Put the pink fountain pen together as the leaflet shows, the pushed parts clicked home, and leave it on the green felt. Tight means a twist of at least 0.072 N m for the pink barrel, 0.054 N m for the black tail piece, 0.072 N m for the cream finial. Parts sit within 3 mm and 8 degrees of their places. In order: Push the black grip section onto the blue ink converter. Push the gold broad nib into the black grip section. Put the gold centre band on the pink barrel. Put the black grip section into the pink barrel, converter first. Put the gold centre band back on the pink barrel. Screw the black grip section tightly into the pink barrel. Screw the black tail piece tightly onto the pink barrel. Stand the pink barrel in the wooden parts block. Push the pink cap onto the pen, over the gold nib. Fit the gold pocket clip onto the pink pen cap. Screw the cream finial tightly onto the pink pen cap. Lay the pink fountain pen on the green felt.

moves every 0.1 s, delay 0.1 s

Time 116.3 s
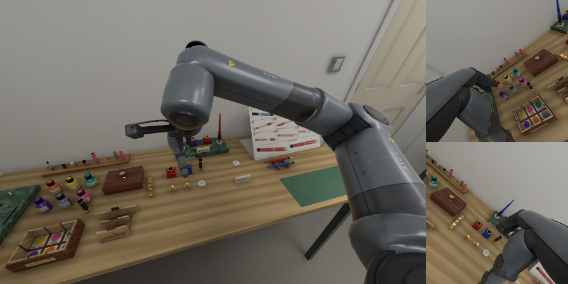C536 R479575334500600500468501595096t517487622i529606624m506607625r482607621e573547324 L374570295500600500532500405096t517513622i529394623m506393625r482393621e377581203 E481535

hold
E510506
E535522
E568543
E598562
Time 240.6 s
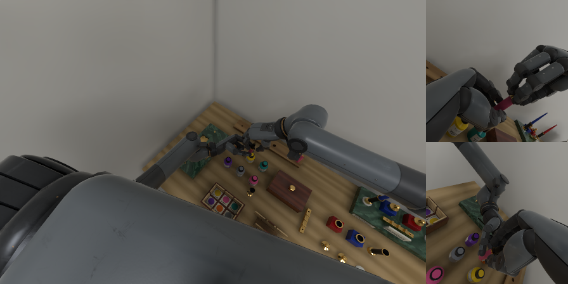C560 R538637320502600499407502535018t517530623i525564625m506564625r487540566e618576248 L537649324586501450450502414009t517466623i525441624m506441624r486457556e430621261 E520560

R498497501499447501500
R498498501499454501500
R498498501499464500500
R499499500499479500500
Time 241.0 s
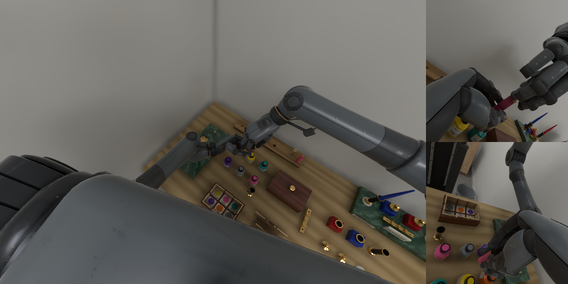C560 R538637321500600500407500463018t517530623i525564625m506564625r487540566e610574263 L537649324586501450450502414009t517466623i525441624m506441624r486457556e430621261 E520560

R500499499500492500500
hold
hold
Ri500498500m500498500 Lt502481493
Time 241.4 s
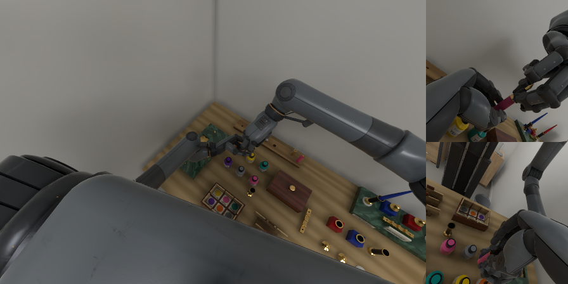C560 R538636321500600500416500446018t517530623i525564625m506564625r487540566e607574267 L537649324586501450450502414009t517466623i525441624m506441624r486457556e431621261 E520560

R499500501t500503501i500495500m500495500
Ri499495500
R500500500500501500500t500504500i499494500m500495500
Rt500505500i499494500m500495500
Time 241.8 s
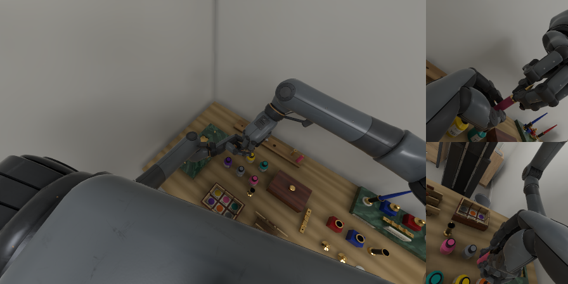C560 R538636321501600500416500446012t517531624i525560625m506560625r487540566e607574267 L537649324586501450450502414009t516466623i525441624m506441624r486457556e431621261 E520560

R500500499500502500500t500506500i499494500m500495500
R500500500500505500500t500503500i499494500m500495500
R500500500500510500500t500503499i500498499m500498499
R500500500500519500500t501509496i500496497m500496497r500501498
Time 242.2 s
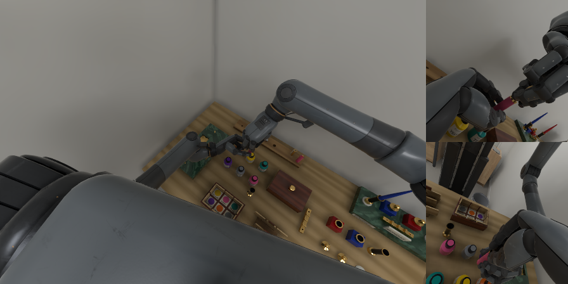C560 R538636321501600500414500450005t517534624i524554625m506556625r487540566e607574267 L537649324586501450450502414009t516466623i525441624m506441624r486457556e430621261 E520560

R500500499500528500500t501514495i500495497m500494496r500500497
R500500499500538500500t501512496i500496498m500495497
R500500500501546500500t502512496m500493497r500500497
R500501500501549500500t502513496i500495498m500492496r500500497
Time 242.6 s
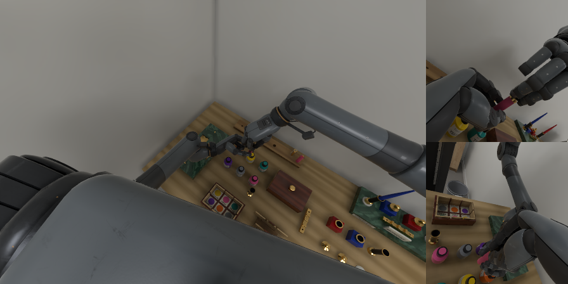C560 R537636321501600499401501489003t517536623i524553624m506557625r487540564e613575258 L537649324586501450450502414009t516466623i525441624m506441624r486457556e431621261 E520560

R500501499501549500500t502513495m500491496
R499500499501548500500t502514495i500494498r500500497
R499501499501548500500
R499501500501549500500
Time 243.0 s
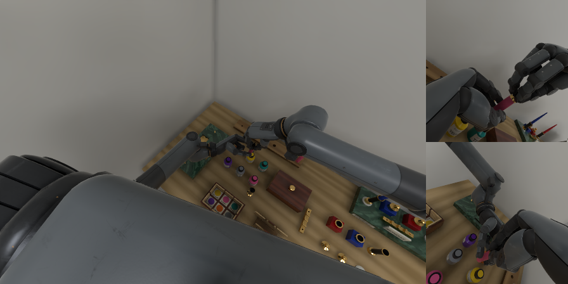C560 R537636321501600499419501558002t517537623i524553624m506557625r487540561e618578245 L537649324586501450450502414009t516466623i525440624m506441624r486457556e431621261 E520560

R499501500501551500500m500490495r500501498
R499501501501551499500
R499501501500551499500
R499501501500551499500r500501499
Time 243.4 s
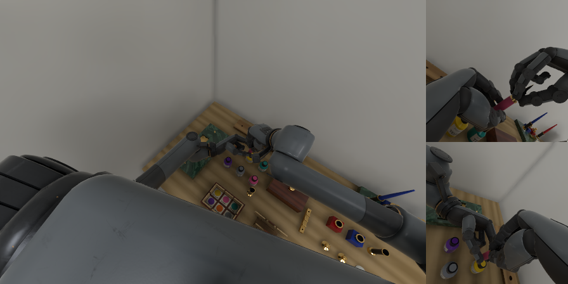C560 R537636321500600500480500598002t517537623i524552624m506557625r487541558e609596238 L537649324586502450450502414009t516466623i525440624m506441624r486457556e430621261 E520560

R500501500500551499500
R500501500500544499500e458523517
R499501499500535499500
R499500499500521499500
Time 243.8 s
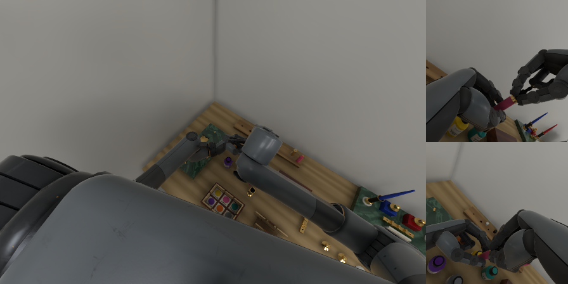C560 R537636322500600500550500587001t517537623i524552624m506557625r487542557e591610243 L537649324586502450450502414009t516466623i525441624m506441624r486457556e431621261 E520560

R500500499499508499500
Rt502512496i500496498r500501499 Lt504481493
Rt501509497i500498499m500492496
Rt501507498m500493497
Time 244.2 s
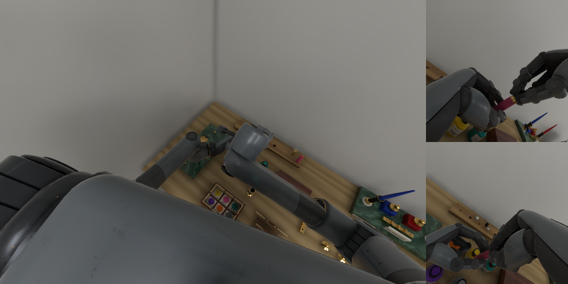C560 R537636322501600500566500575001t517537623i524552624m506557625r487542557e585612245 L537649324586501450450502414009t516466623i525441624m506441624r486457556e431621261 E520560

R499500500500499500500t500503499i500499500m500497499
R499500500500498500500t500499500i500499500m500501500r500499501
R500501500500497500500i500501500
R500501499500495500500t500499500i500501500m500502500
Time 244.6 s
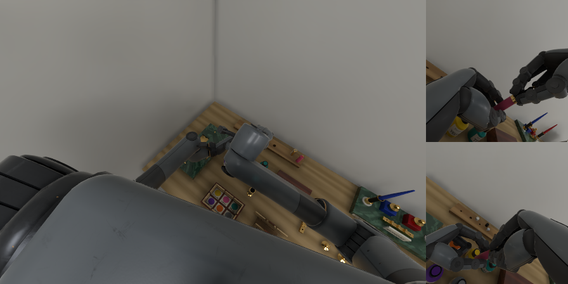C560 R537636322501600500565500576003t517536623i524553624m506557625r486543556e585612245 L537649324586501450450502414009t517466623i525441624m506441624r486457556e431621261 E520560

R500500499499490500500t500498500i500503500m500503500
R501500499499483500500t500495500i500505500m500505500
R501500499500469500500t500494500i501510500m500506500r500499504e533483489
R501501499500455500500t500497500i501511500m500504500r500498506
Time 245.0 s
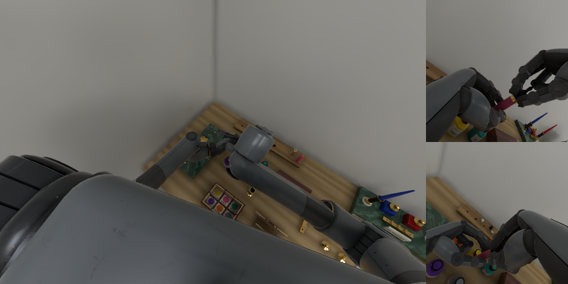C560 R537636322501600499552500585009t517533623i524556624m506561625r487542557e590610243 L537649324586501450450502414009t517466623i525441624m506441624r486457556e431621261 E520560

R501500498499449501500i501510500r500498507
R501499498499447501500i500502501r500499505e543460490
R501499499500446501500r500500504
R501498500500446501500t500499501
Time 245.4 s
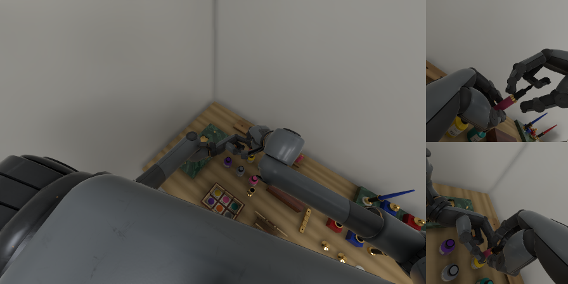C560 R537637321502600499482502598019t517530623i525567624m506565625r487540564e608597238 L537649324586501450450502414009t517466623i525441624m506441624r486457556e430621261 E520560

R501498501500448501500i500498500
R501498502499451501500
R501498502499452501500
R501498501499452501500
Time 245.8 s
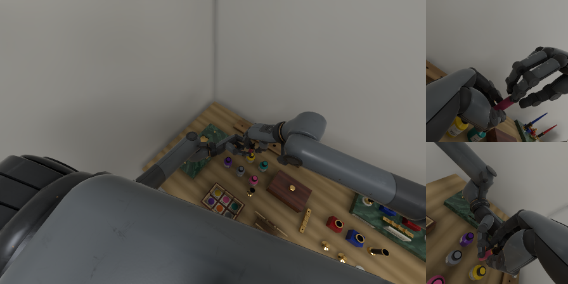C560 R537637320502600499418502557019t517529624i525565625m506565625r487540566e618577245 L537649324586501450450502414009t517466623i525441624m506441624r486457556e430621261 E520560

R500498501499451501500
R499498501499448501500
R498498500499450500500
R498498500499460500500
